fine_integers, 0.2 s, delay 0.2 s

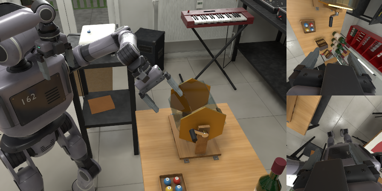R 275 44 1277, 0 0 -100, 0 -100 0, 94. L 626 221 1191, 65 18 -74, 56 54 63, 94. Camera 1008 -358 1746, -51 60 -61, 78 63 -3
27543,4367,127661,-31385,-9,-22,9400,62571,22103,119105,11106,22504,6519,9400

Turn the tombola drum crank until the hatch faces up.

27531,4398,123396,-31394,-11,-10,9400,62620,22165,114818,11112,22516,6519,9400
